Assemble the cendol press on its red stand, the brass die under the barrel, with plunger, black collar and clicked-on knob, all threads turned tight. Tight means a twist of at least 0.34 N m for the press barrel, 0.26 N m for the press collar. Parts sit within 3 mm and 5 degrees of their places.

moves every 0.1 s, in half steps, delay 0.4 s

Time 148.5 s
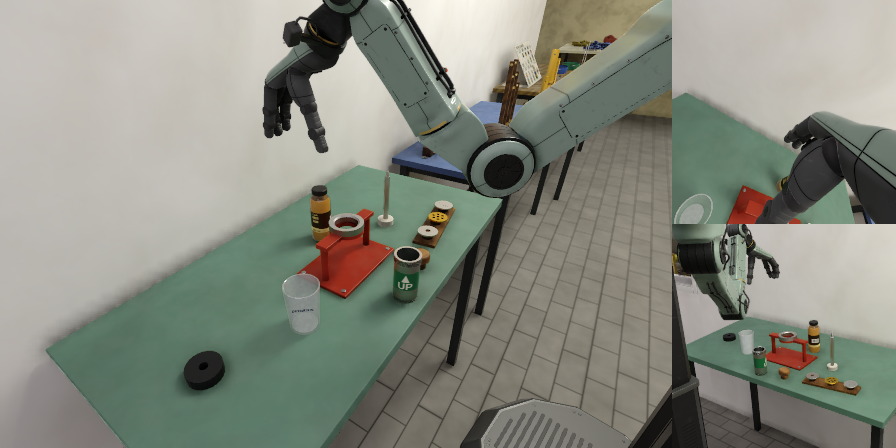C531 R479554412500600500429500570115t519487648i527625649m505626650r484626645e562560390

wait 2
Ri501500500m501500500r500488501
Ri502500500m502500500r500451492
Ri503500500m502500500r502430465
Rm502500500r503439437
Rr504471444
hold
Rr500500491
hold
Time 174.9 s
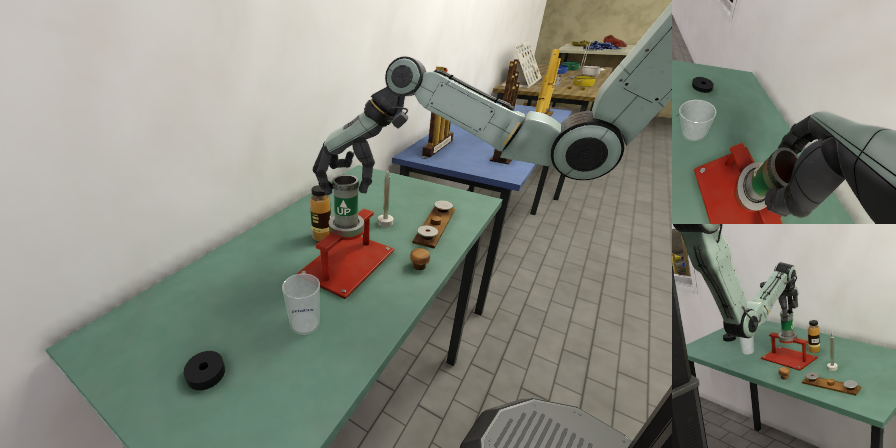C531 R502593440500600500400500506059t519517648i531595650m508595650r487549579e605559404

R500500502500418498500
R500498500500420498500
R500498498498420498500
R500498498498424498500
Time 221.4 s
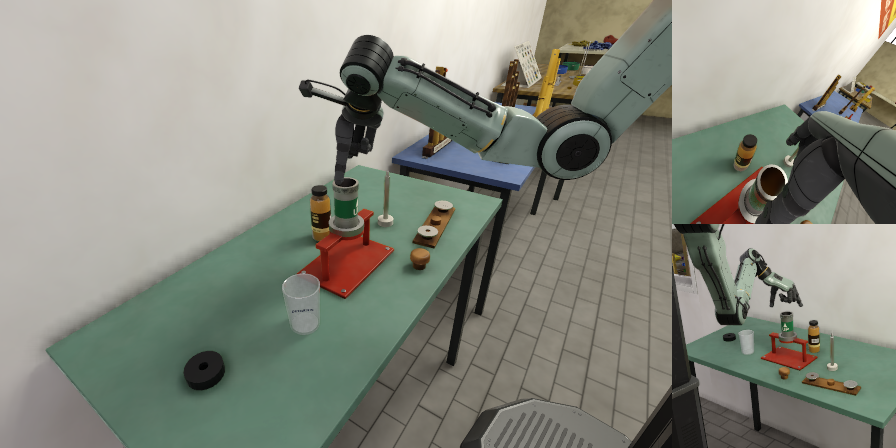C531 R502579440482598507521497598080t520488648i520622650m507552595r486548579e590554393

R509496515500502502500t500509501i500496501
R523490532503506506500t500511501i500493502
R537494554506510511500t500511500i500491501
R548502570507514517500t500511500i500490501
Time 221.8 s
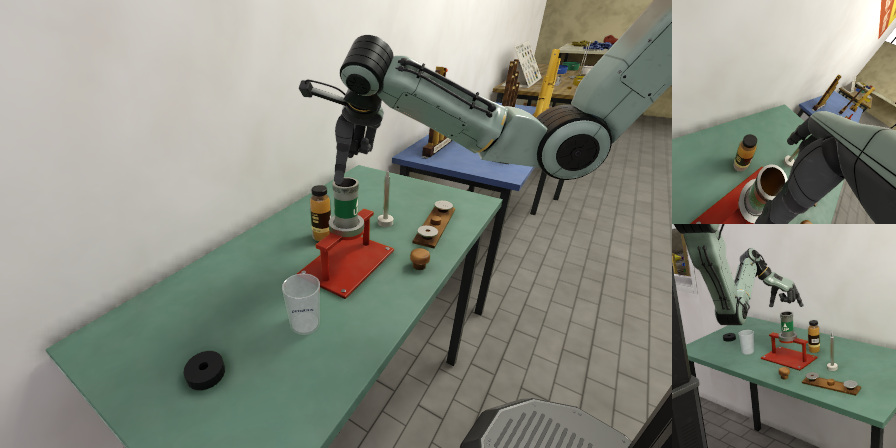C531 R502579440482598507521497598082t520487648i519625648m508552590r486548579e590554393

R554512577507518517500t500511500i500489500
R552516577509518513500t500511500i500490500
R550522576507520507500t500511500i500490500
R548528576502520502500t500511500i500490500
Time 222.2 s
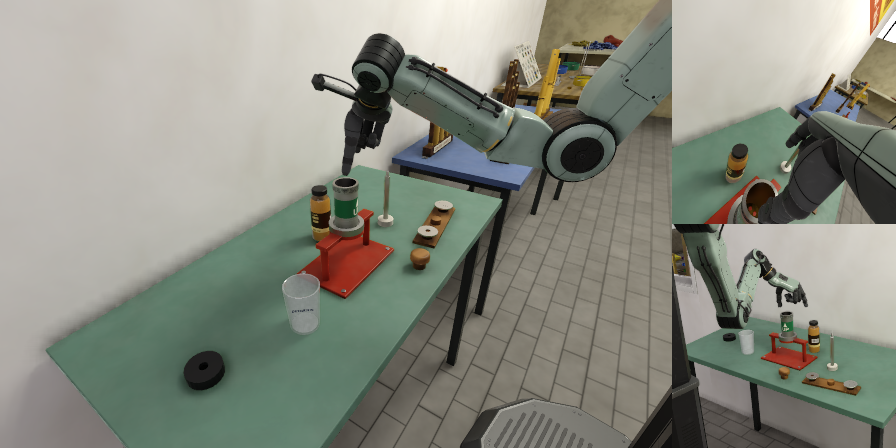C531 R508578449476597511527495596064t520501649i520615650m508553590r486548579e594556394

R546532577500520500500t500510500i500490500
R545536575498518500500t500509500i500489500
R544542569494516501500t500509500i500489500
R541544561492514502500t500499500i500496500
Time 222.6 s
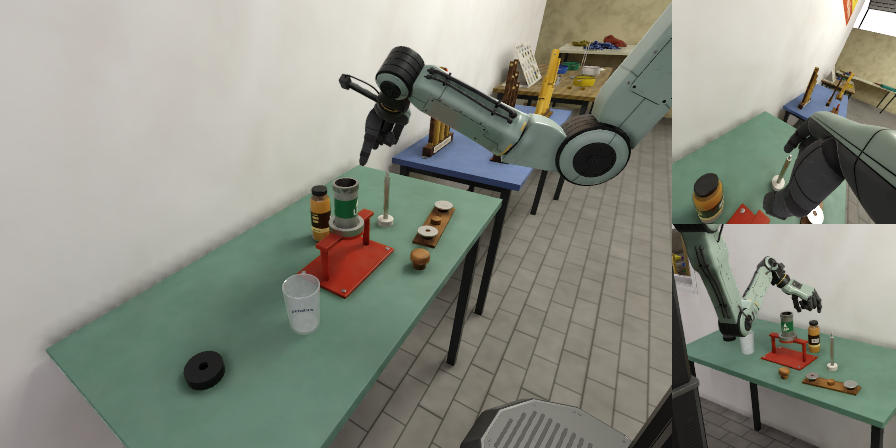C531 R519582466471594519541494591045t520514649i520603650m508553590r486548579e603560397

R529538545496510503500t500511498i501487498m500500498r500500498
R518532529498506502500t500499500i500497500m501500500r500500501
R511520512500504502500t500503500i500497500m500500501r500500501
R505508505t501510498i501489498m500500499r500500499
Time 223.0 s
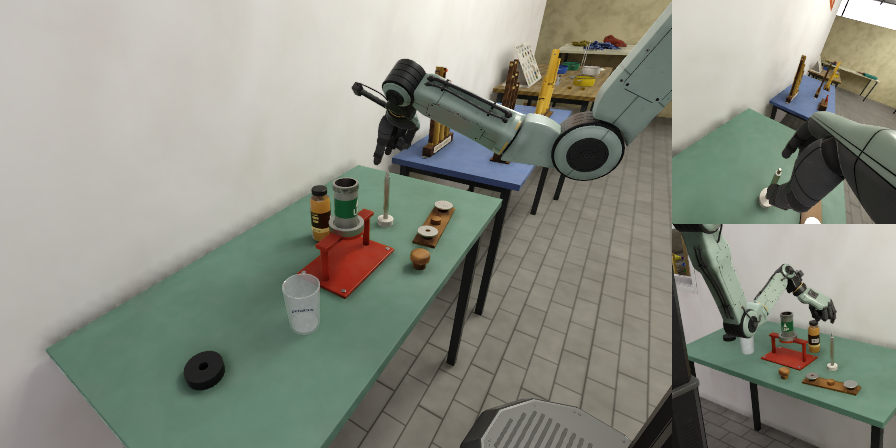C531 R529591482473594519552498585027t520525649i520590650m508553590r486548579e605560402

Rt500499500i499500500m499500500r501500500
Rt499499500r500500501
R498500500i499506501m500500501r500500501
hold
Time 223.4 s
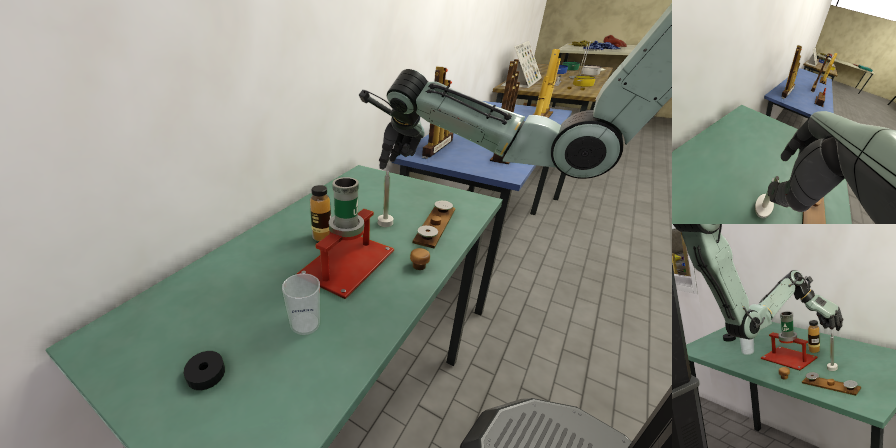C531 R533597488472594519556500583022t520527649i520585650m508552589r486548580e607560404

R500500500
hold
hold
hold
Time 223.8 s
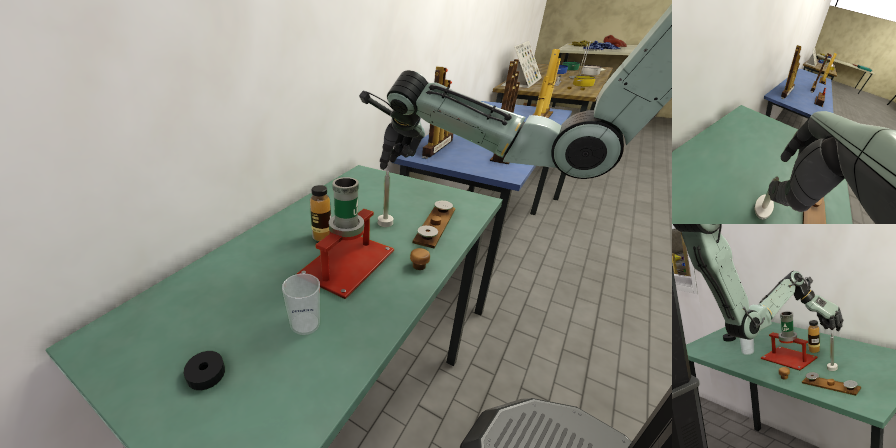C531 R533597488472594519556500583021t519528648i520584650m508552589r487548580e607560404

R500510500t500502500i500498500
R500522500t500504500i500495500
R500534500498500500500
R500540500t500504500i500495500
R500540500t500503500i501495500
R500536498t500503500i501495500
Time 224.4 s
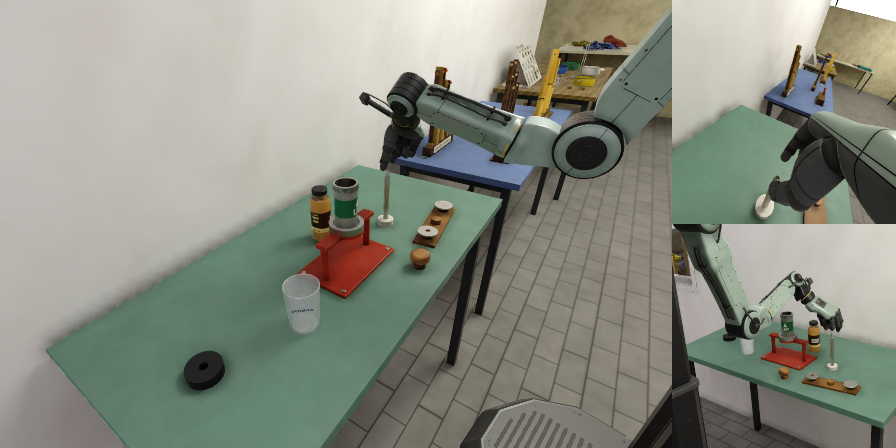C531 R533599488472594519556500583020t519529648i520583650m508552589r487549580e607560404

R500528498t500503500i501495500
R500518500t500503500i500495500
R500510500t500503500i500495500
R500504500t500503500i500495500
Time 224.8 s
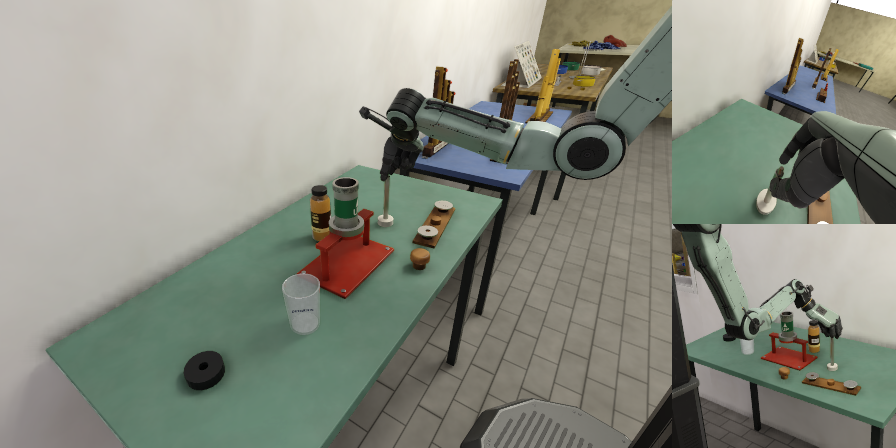C531 R533607488472594519556500583012t519534648i521577650m508552589r487549580e608560404

Rt500504500i501495500
Rt500504500i501495500
Rt500501500i500497499
Rt501506498i501493497m500500498r500500498
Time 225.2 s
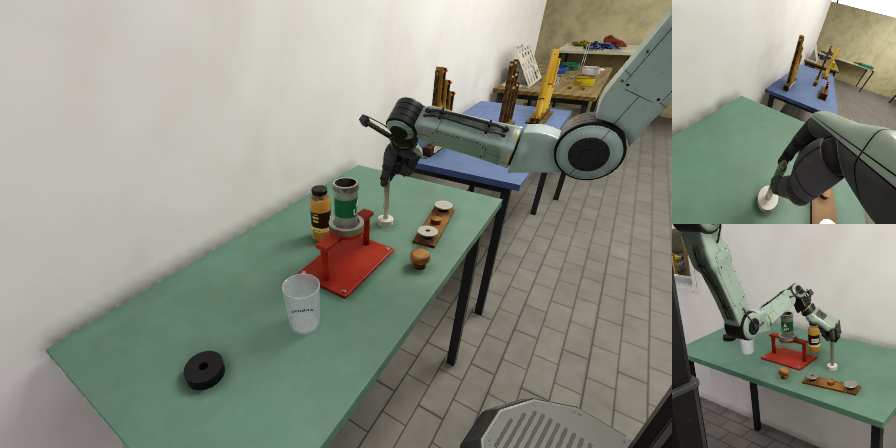C531 R533611488472594519556500583006t520537648i521571650m508552589r487549580e608560404

R500496500t501511497i502489496m500500496r500500496
R500470498500496500500t501512496i502488496
R497440496500492500500t501513496i502488496m500500496r500500496
R491416487500484498500m500500496r500500497
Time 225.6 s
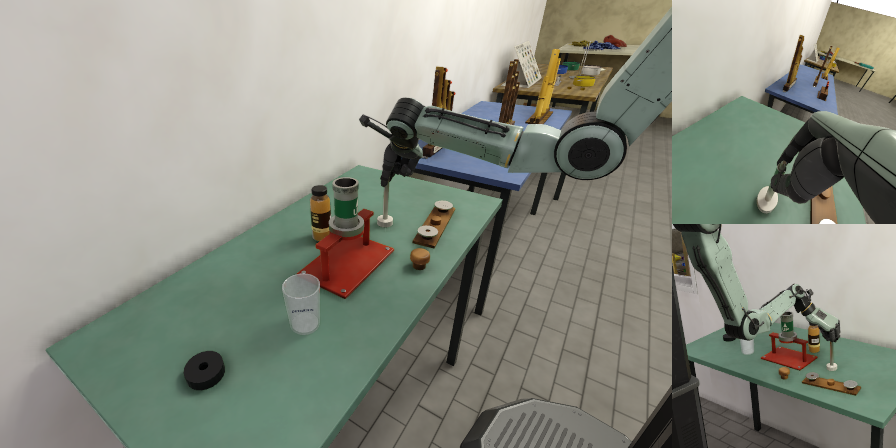C531 R533611488472594519556500583004t520538649i522569651m508552589r487549580e608560404

R488404478499478496500t501512497m500500496r500500497
R482402469499474496500m500500496r500501497
R477404464500472498500
R471408459498470498500t502512497m500500496r500501497
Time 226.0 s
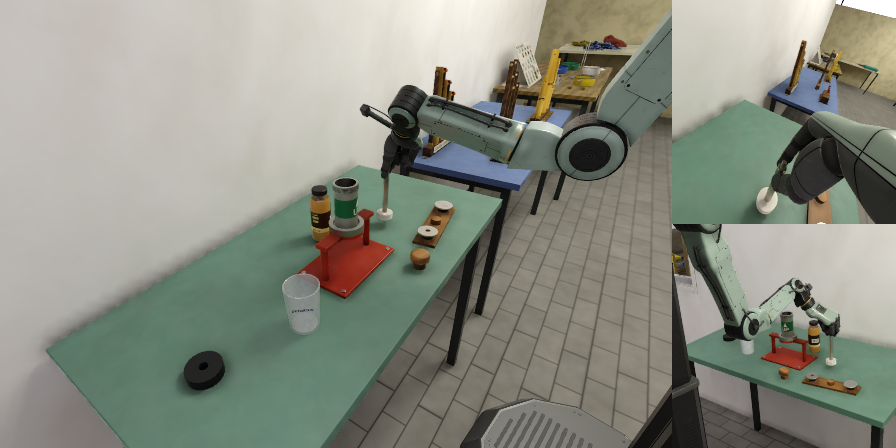C531 R532602487471594517552500585002t519539648i522568650m508553584r487549575e609561404

R468410453498470498500
R465414448498470500500m500501497r500501497
R462418442498468500500
R462424440500468500500
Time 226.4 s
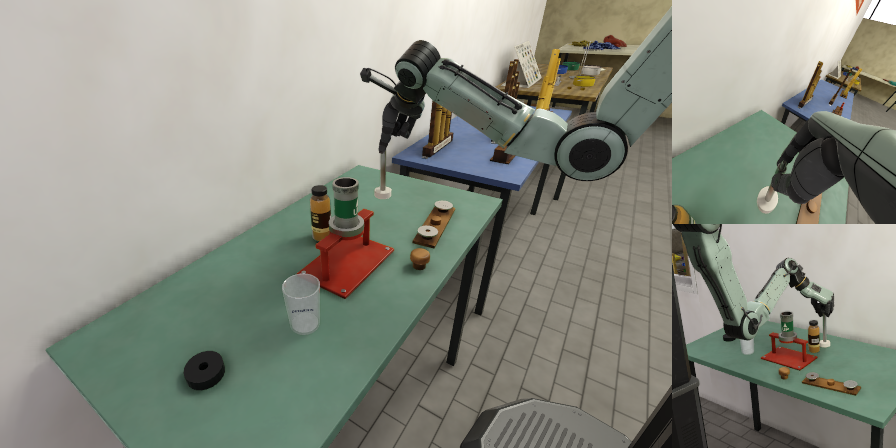C531 R528581480470595511534499594002t519539648i522568650m508553580r487550572e608560403

R459428437500470502500m500501499r500501499
R456434431498470502500
R453440428498470502500
R453456426498474502500
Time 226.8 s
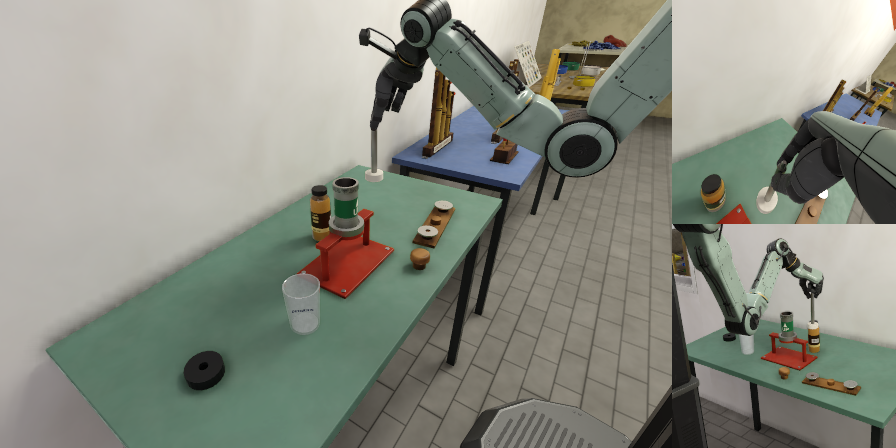C531 R520562468469595503511500599002t520539648i522568650m508554577r487551568e603559403

R455472427498478502500
R464492444498484502500
R477508464498490502500
R488512482498494502500
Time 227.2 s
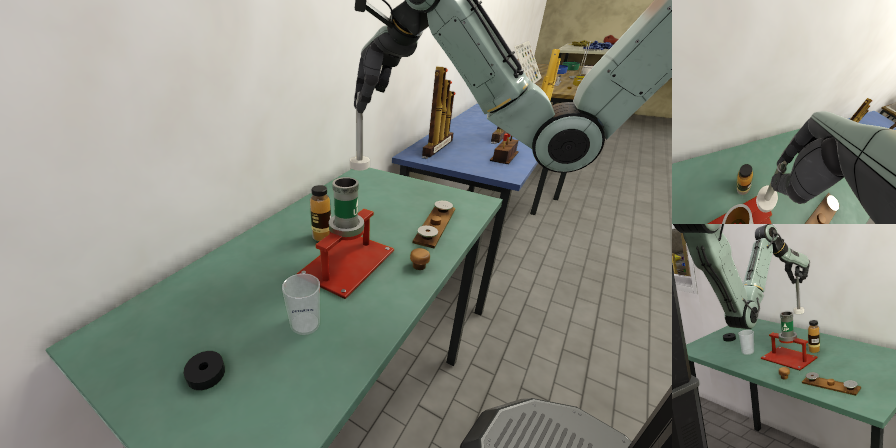C531 R510549452467594497489500599003t520539648i522568650m508555576r487551568e595556402

R496506493
hold
hold
hold
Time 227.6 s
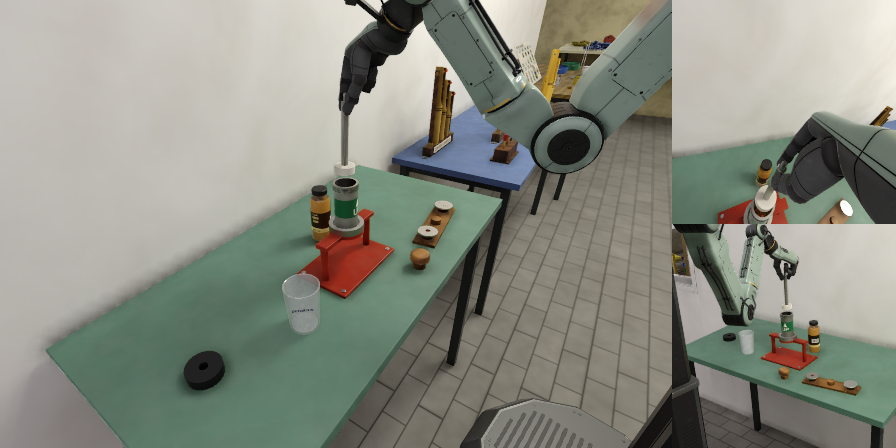C531 R503548441467594493478500598003t520539648i522568650m508555576r487551568e592555399

hold
hold
R500506502
R500514502
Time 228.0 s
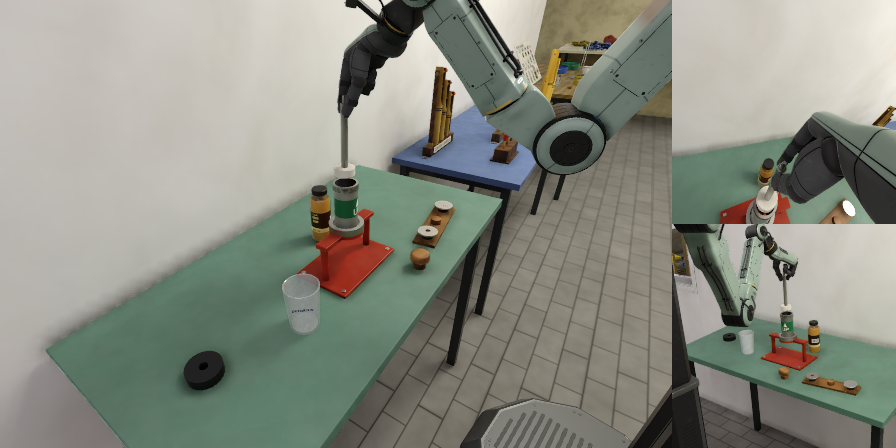C531 R502548440467594492478500597003t520539648i522568650m508555576r487551568e593555398

R500518502
R500514502
R502510502
hold
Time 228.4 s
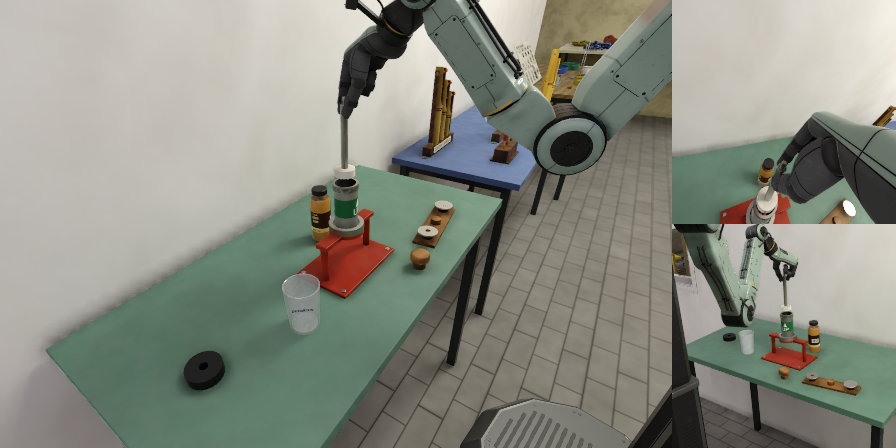C531 R502550441467594492478500597003t520539648i522568650m508555576r487551568e593555398

hold
hold
hold
hold
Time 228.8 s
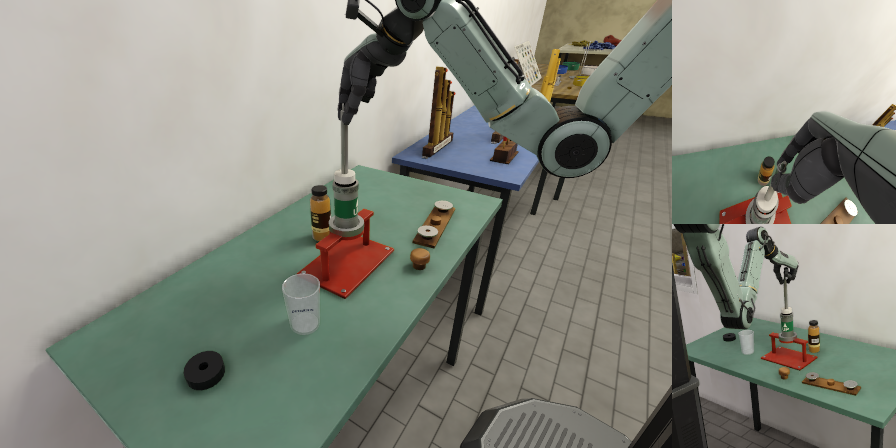C531 R503552441467594492478500597003t520539648i522568650m508555576r487551568e595556398

hold
R500502500
R500506498
R500508498
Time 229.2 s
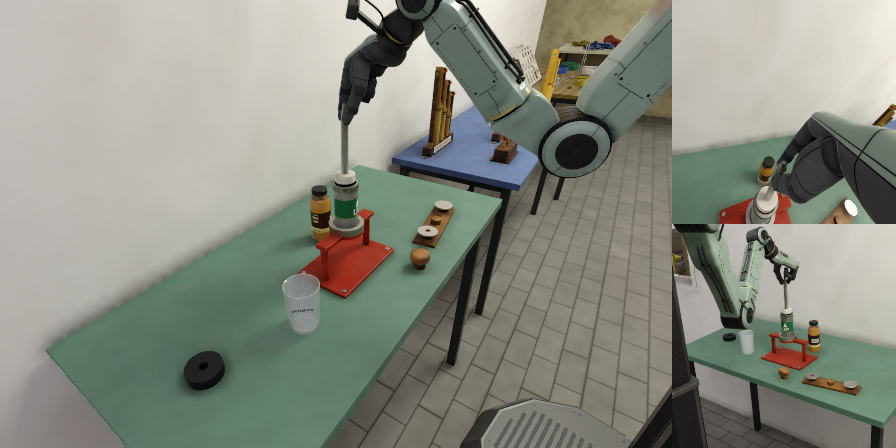C531 R502552441467594492478500597003t520539648i522568650m508555576r487551568e595556398

R500512498
R500520500
R502530500t503513496
R502542500
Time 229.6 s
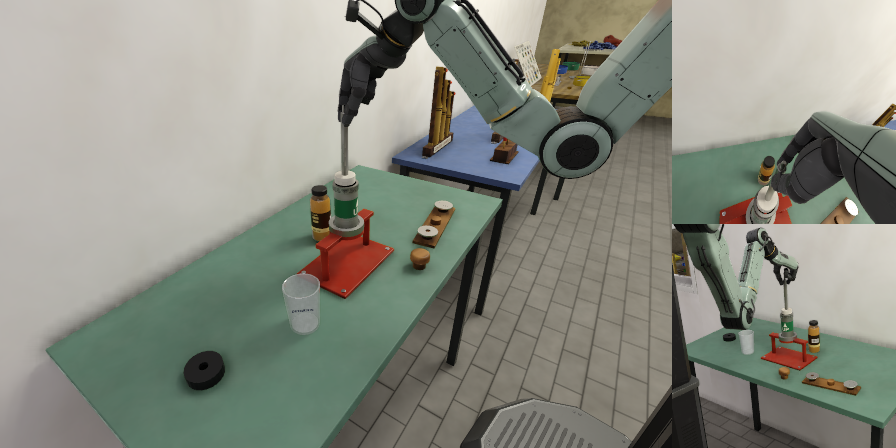C531 R502553441467594492478500597003t520539648i522568650m508555576r487551568e595556398

R502554500
R500558500
R500558500
R500558500
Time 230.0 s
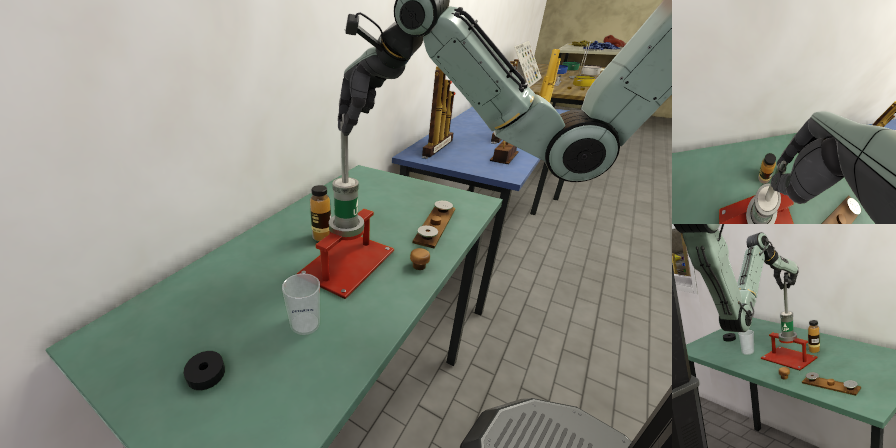C531 R502559441467594492478500597003t520539648i522568650m508555576r487551568e598558397

R502556500
R502546500
R502534500
R500520500
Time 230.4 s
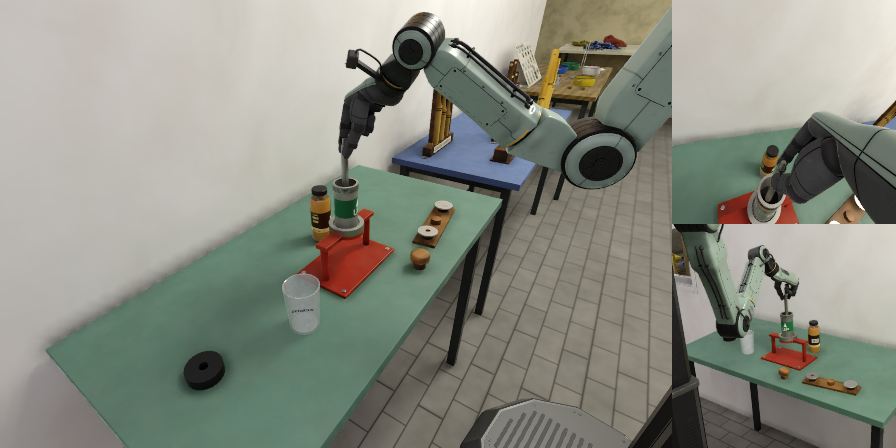C531 R502572441467594492478500597003t520539648i522568650m508555576r487551568e604560395

R500512500
hold
R502500500
hold
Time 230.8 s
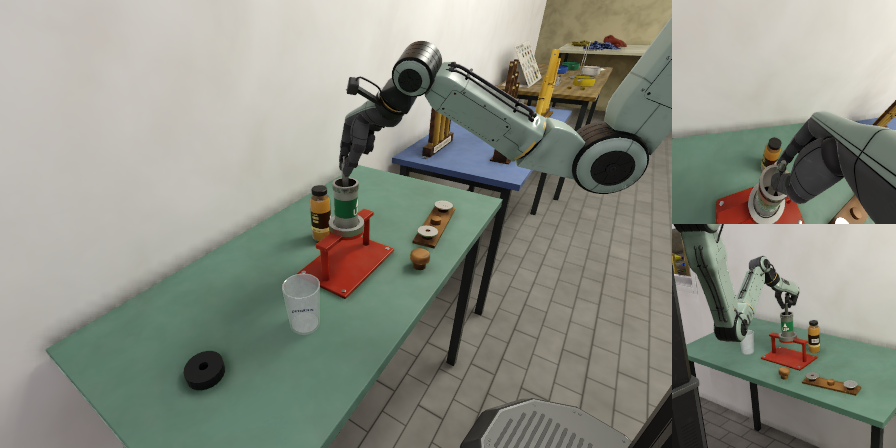C531 R502581441467594492478500597003t520539648i522568650m508555576r487551568e608562394

hold
R500500500500498500500t501509497i501491497
R500500500500496500500t500503499i500497499
Rt500499500i500501500
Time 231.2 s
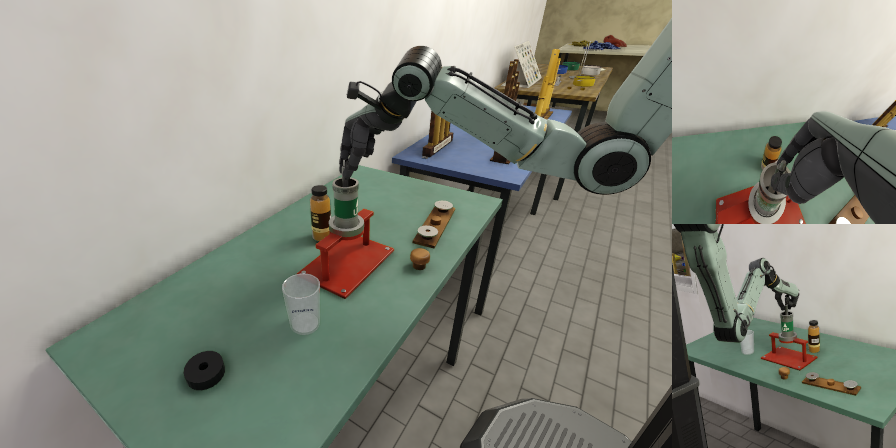C531 R502583441467594492478500597003t520539648i522568650m508555576r487551568e609562394

R500498500500496500500
R500486500504488501500i500501500
R500470500509478502500t500499500i500501500
R500460502509472502500t501497500i500503500
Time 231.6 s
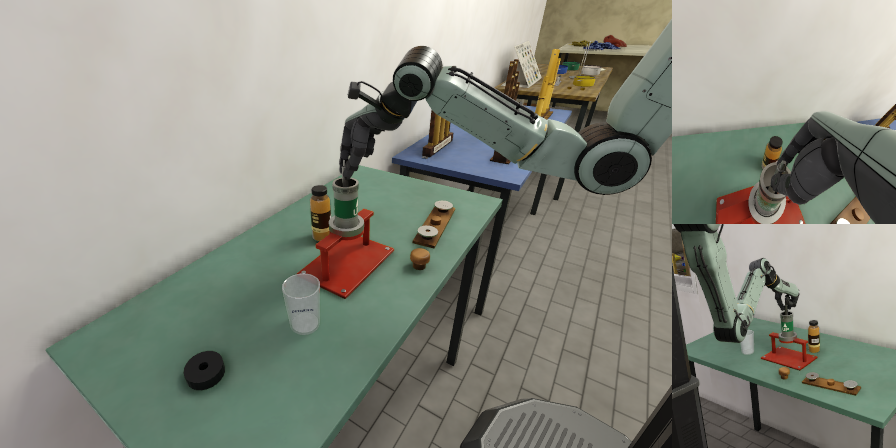C531 R502583441467594492476500597004t520538648i522568650m508555576r487551568e609562394

R500456502511470502500t500493500i499509499m500498503r500499503
R500456500511468504500t500491500i499512500m500499504r500498507
R500458500509470504500t499494500i498509500m500499509r500497508
R500466500509476502500t499498500m500500506r500498508
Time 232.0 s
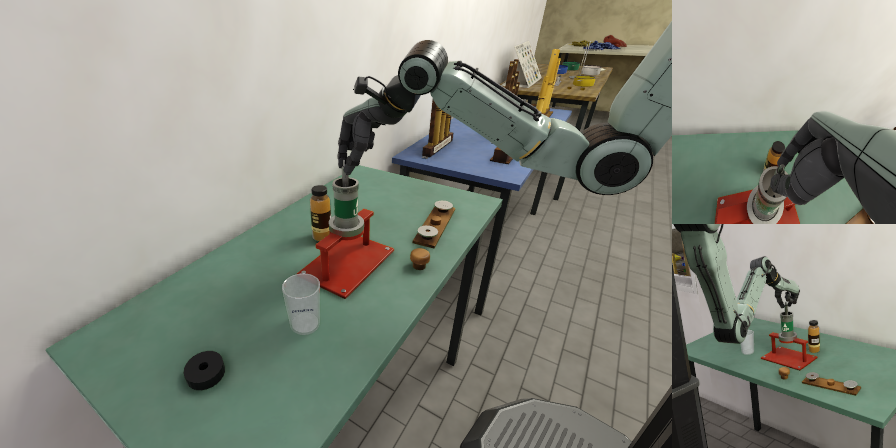C531 R502578441467594492465496593006t520537648i522570650m508555576r487551568e610562394

R500474500506482501500m500500503
R500486500502488502500t500501500m500500503r500500503
R500494500r500500502
R500498500
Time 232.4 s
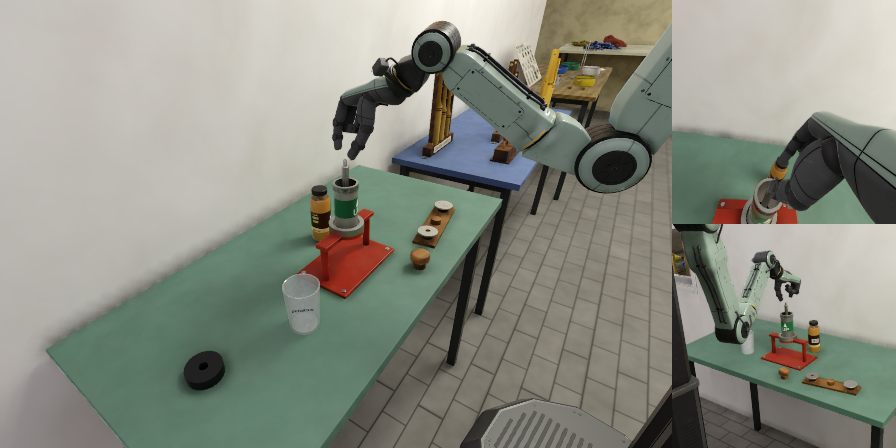C531 R502569441467594492445488583019t520529648i520582650m508553582r487549575e611563396

R500498500500500500500m500500503
hold
hold
Rm500500502
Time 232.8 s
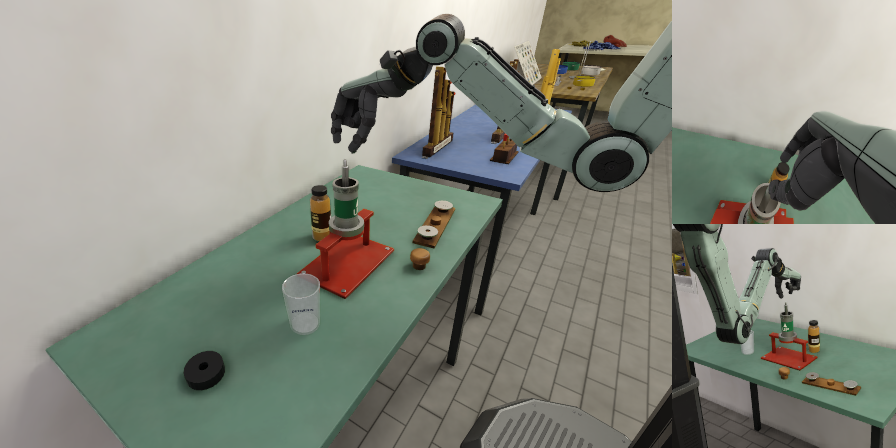C531 R502566441467594491439486578018t520530648i520582650m508553586r487548579e611562397

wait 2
Rt500499501i500502501
Rt500490502i500513502m499501511
Rt500475502i504527502m498517540
Rt500465500i509535499m497545555
Rt500469498i507529497m497564545
Rt500480497i507517497m502555522
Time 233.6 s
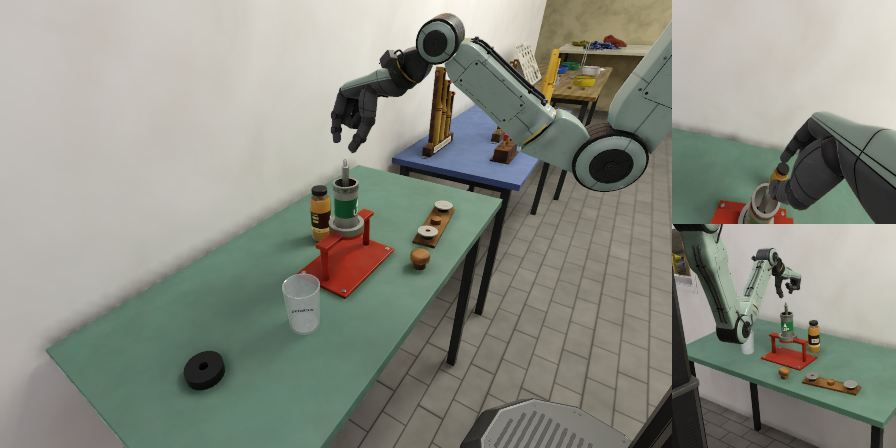C531 R502566441467594491439486578019t520530649i520583650m508552590r487548580e611562397

Rm503533504
Rt500496499m503514500
hold
hold
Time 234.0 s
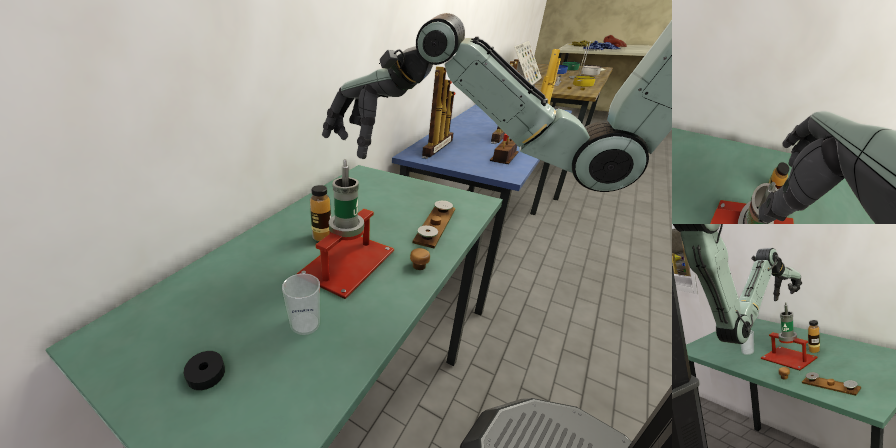C531 R502566441467594491439486578090t519496650i527618651m505592646r487548580e611562397

hold
R489478486504496499500t500503501i500497501m500497500
R476456470508490498500t500506501i500494501m500493500
R460450451514486499500t500509501i500491500m500490500
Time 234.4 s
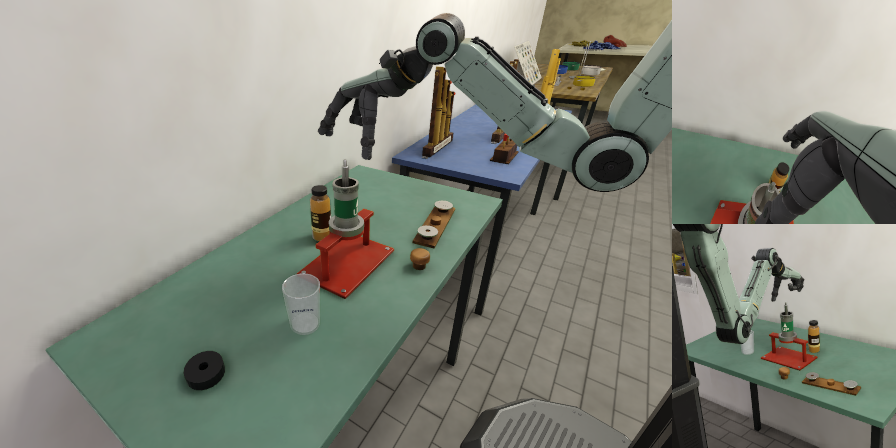C531 R502566441467594491439486578115t519487647i530625649m508625650r487548580e611562397

R448456435518484498500t500510501i500490500m500489500
R440464424518482500500t500504500i500498499m500495500
R437472421519478504500t500504500i500497500m500496500
R437482421518478507500t500503500
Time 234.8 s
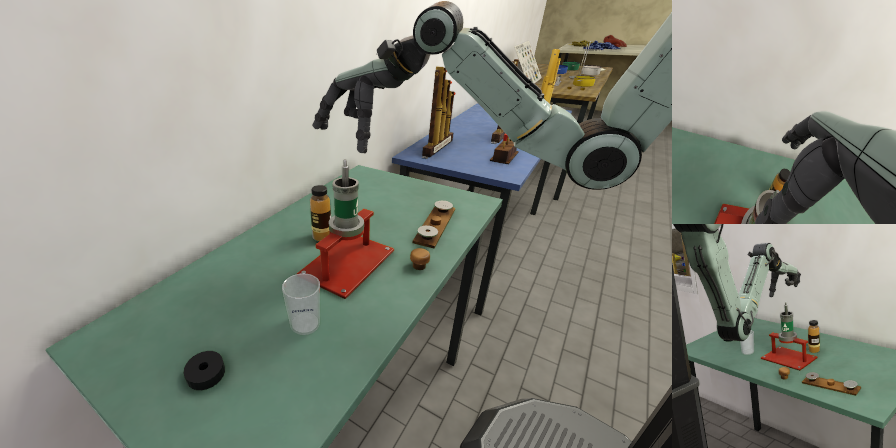C531 R499560437468594494435483574109t519491649i530620651m508621650r487548580e608561397

R437488421516476507500m500498500r500500499
R437494421511476506500t500499500r500501500
R436496421507474505500t500501500r500501500
R436500423505474505500t500506500i500497500m500497500r500500499
